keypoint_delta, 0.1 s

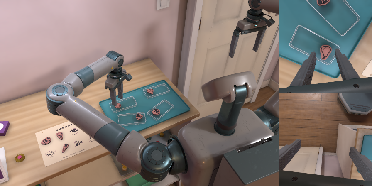R 499 756 1103, 0 100 0, -93 0 -36, 128. L -120 1010 1031, 0 100 0, -49 0 -87, 50. Base. Camera 1073, 0 68 73, 100 0 0

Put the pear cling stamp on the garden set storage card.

R500500500 L500505500499501500500501500 B500500500
